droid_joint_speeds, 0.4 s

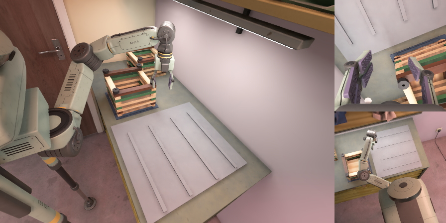R joints -63 116 70 88 -117 -109 80, 695 110 233, 0 0 -100, -92 39 0, 70. Torso joints 618. Base. Camera 357 -448 674, 41 59 -69, 86 -49 10

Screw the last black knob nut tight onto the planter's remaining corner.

[0.01, 0.00, 0.00, 0.01, 0.00, 0.00, -0.02, 0.41, 0.000, 0.000, 0.000, 0.000]
